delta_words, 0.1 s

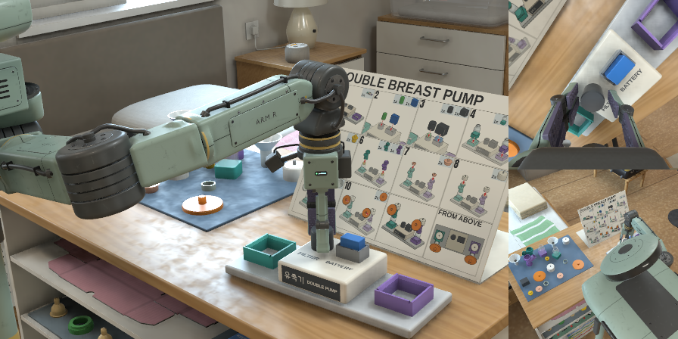R 80 552 1153, 0 100 2, -5 2 -100, 50. Base. Camera 634, -2 35 93, 100 5 0

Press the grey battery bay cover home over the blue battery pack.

R up 7 B500500500
